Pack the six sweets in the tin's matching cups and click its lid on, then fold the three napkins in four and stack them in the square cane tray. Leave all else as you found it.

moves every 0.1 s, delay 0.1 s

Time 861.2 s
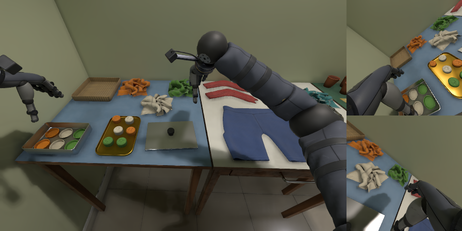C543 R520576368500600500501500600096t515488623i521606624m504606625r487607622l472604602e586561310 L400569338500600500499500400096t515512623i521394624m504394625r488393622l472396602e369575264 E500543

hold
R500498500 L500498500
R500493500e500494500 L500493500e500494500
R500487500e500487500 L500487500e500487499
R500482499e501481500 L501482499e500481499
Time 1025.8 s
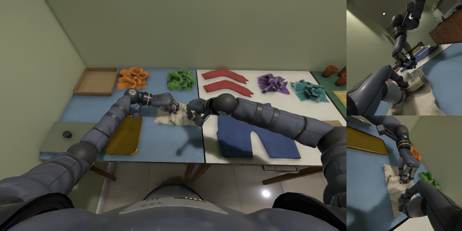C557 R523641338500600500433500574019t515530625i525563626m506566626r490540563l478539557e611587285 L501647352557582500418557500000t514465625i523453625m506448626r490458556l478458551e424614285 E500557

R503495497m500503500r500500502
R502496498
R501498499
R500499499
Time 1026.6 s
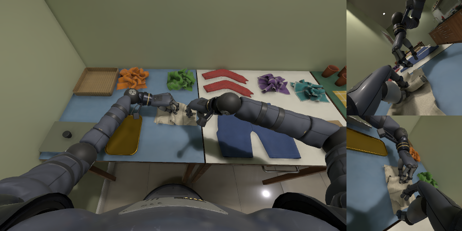C557 R524638337500600500434500575031t515524625i524570626m506570626r490540566l479539560e613586284 L501647352557582499418557500000t514465625i524453625m506448626r490458556l478458551e424614285 E500557

R500503499505501504500m500494500
R500504499507502506500t500505499i500497499m500498499r500500499
R500505499510503507500t500501500i500499500m500498500r501500500
R499506500511504508500
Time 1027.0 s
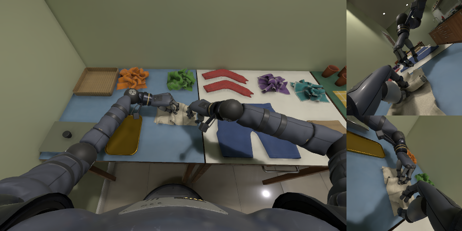C557 R523640337492599511437486576019t515531624i524564625m506565625r490540566l479539560e615589278 L501647352557582499418557500000t514465625i524453625m506448626r490458556l478458551e424614285 E500557

R499506499511504509500
R499506499511503509500
R499506499511503508500r499500500
R499506499510503508500
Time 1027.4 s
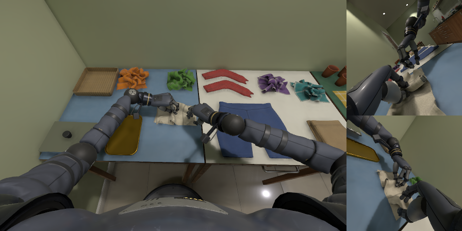C557 R522642337480594528444465575020t515529625i524564626m506564626r491540566l479539560e616596267 L501647352557582499418557500000t514465625i524453625m506448626r490458556l478458551e424614285 E500557

R499506499509503507500
R499507500507502505500
R498508501504501503500
R498509503
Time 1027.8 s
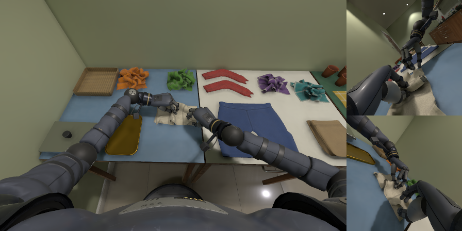C557 R521646338473588538449453573020t515529625i524564626m506564626r490540566l479539560e614603258 L501647352557582500418557500000t514465625i524453625m506448626r490458556l478458551e424614285 E500557

R497507504
R497503505
R498500504
R499500502
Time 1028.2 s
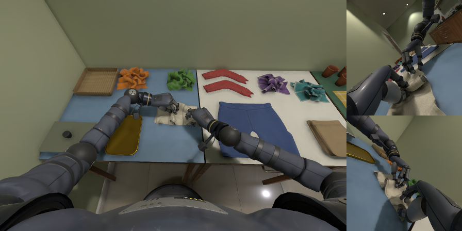C557 R521647339473588539449453572020t515530625i524564626m506564626r490540566l479539560e612604259 L501647352557582499418557500000t514465625i524453625m506448626r490458556l478458551e424614285 E500557

hold
hold
Rt500505500i500495500m500495500
Rt500506500i500494500
Rt500506500i500494500m500494500
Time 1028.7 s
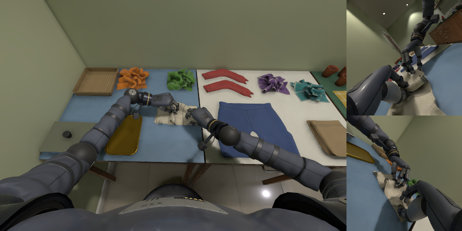C557 R520647340473588539449453573013t515533625i524561626m506561626r490540566l479539560e612604259 L501647352557582499418557500000t514465625i524453625m506448626r490458556l478458551e424614285 E500557

Rt500506500i500493500m500494500
Rt500505500i500494500m500494500
Rt500505500i500493500m500494500
Rt500506500i500493499m500494500
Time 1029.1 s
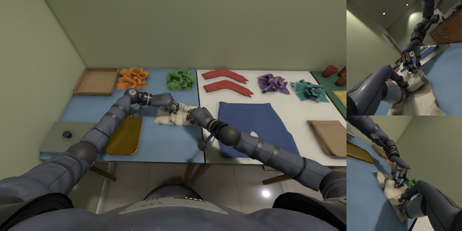C557 R520647340473588538449453573000t515539625i524554626m507554626r490540566l479539560e612604259 L501647352557582499418557500000t514465625i524453625m506448626r490458556l478458551e424614285 E500557

Rt500507499i500493498m500494499
Rt500508499m500493499
Rt500508497i498495498m499495497
Rt501513496i497494498m499493496r500500497l500500498
Rl501500497
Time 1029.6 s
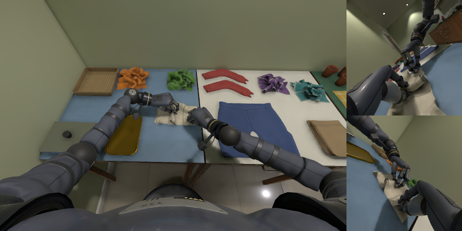C557 R520647340473588538449453573000t514537626i524550626m507552627r490540566l479539559e612604259 L501647352557582499418557500000t514465625i524453625m506448626r490458556l478458551e424614285 E500557

Ri498494498r500500497
Rr500500497l501501497
R500500500499500499500r500500497
R499499500497500498500l500500498
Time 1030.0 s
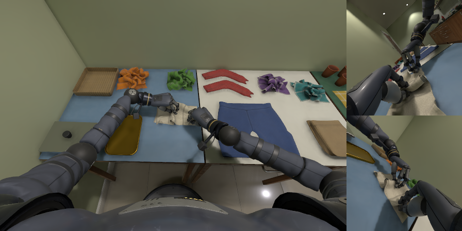C557 R520647339474589537449455573000t515537626i524550626m507552627r490540561l479540555e612604260 L501647352557582500418557500000t514465625i524453625m506448626r490458556l478458551e424614285 E500557

R499497501495500497500r500500497l500500498
R500496501493500495500
R500496501491500494500r500501498l500501498
R500495501490500493500e500485525
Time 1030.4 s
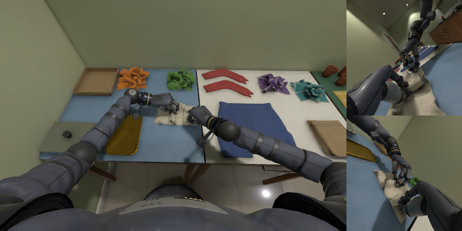C557 R520646339480594529447465577000t514537626i524550626m507552627r490540559l479540553e613600267 L501647352557582500418557500000t514465625i524453625m506448626r490458556l478458551e424614285 E500557

R500495500489500492500l500501499e499485526
R500495500489500492500r500501499
R499496500489500493500
R499496500489500493500r500501499
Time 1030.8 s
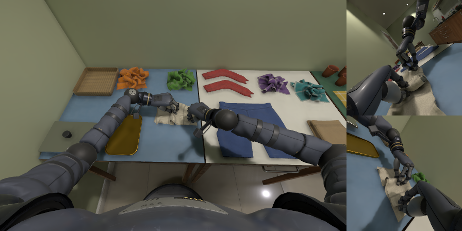C557 R521644339491599513444485581000t515537626i524550626m507552627r490541558l478541552e611594278 L501647352557582499418557500000t514465625i524452625m506448626r490458556l478458551e424614285 E500557

R500495501490500493500
R500495501490500493500
R500497501491500494500
R500497500493500495500
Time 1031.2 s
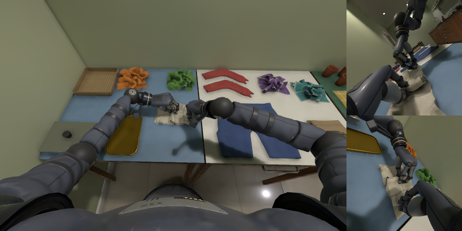C557 R521642339501600498443503582000t515537626i524550626m507552627r490542557l478541552e608591285 L502647352557582499418557500000t514464625i524452625m506448626r490458556l478458551e424614285 E500557

R500498500495500496500
R501499500497500498500
R500499500499500499500
R500499500
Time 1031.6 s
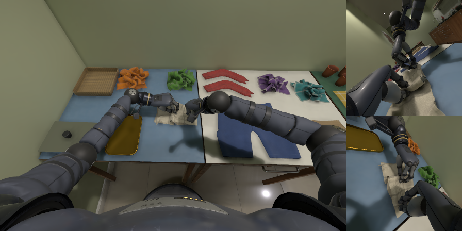C557 R521641338505600493443509582000t515538626i524550626m507553627r490542557l478541552e606591288 L502647352557582499418557500000t514464625i524452625m506448626r490458556l478458551e424614285 E500557

hold
hold
R502504499
R502508498
R502510498
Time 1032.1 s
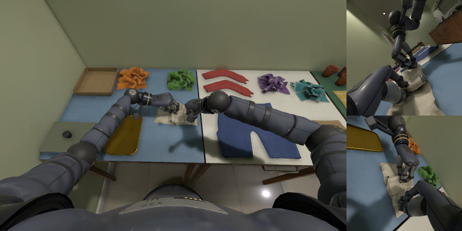C557 R521643338505600493443509582000t515538626i524550626m507553627r490542557l478541552e606591287 L502647352557582499418557500000t513464625i524452625m506448626r490458556l478458551e424614285 E500557

R501509499
R499507502
R497506504
R496504505501500501500
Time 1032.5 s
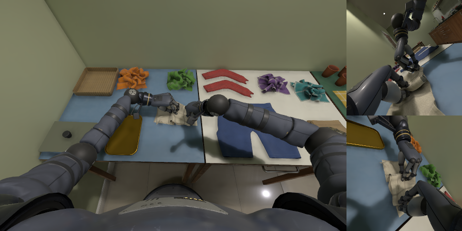C557 R521646339505600493443509582000t515538626i524550626m507553627r490542557l478541552e605592287 L502647352557582499418557500000t514464625i524452625m506448626r490458556l478458551e424614285 E500557

R496503506502500501500
R496503506503500502500
R496503506503500503500
R496503506504500503500
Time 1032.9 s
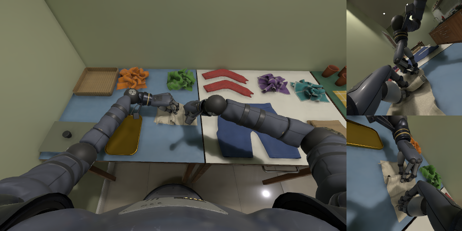C557 R519647341503600496443505582000t515538626i524550626m507552627r490542557l478541552e604594287 L501647352557582499418557500000t514464625i524452625m506448626r490458556l478458551e423614285 E500557

R496503505504500502500
R497503503503500502500
R498503502502500502500
R500503501
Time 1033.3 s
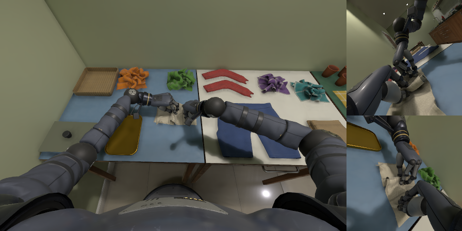C557 R518648343499600501443499582000t515538626i524550626m507552627r490542557l478541552e604595286 L501647352557582500418557500000t514464625i524452625m506448626r490458556l478458551e423614285 E500557

hold
hold
R501502499501500500500t501511497i499497499m499496498
R502502498502500501500t501499498i501510502m499506499r500500503l501499502
R503502497t500486499i502520501m499519500r500499504l501498506
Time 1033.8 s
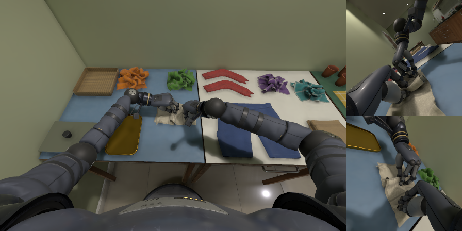C557 R518648343499600502443497582000t515538626i524550626m507553627r490542557l478541552e604595285 L501647352557582500418557500000t514464625i524452625m506448626r490458556l478458551e424614285 E500557

R503501496501500501500t500481499i501522501m499517499r500498507l500499504
R503501496501500501500t500479500i500518499m500516500
R503501496t500484498i498513497m500508499r500499504l500500502
R504501496t501488499i499505499
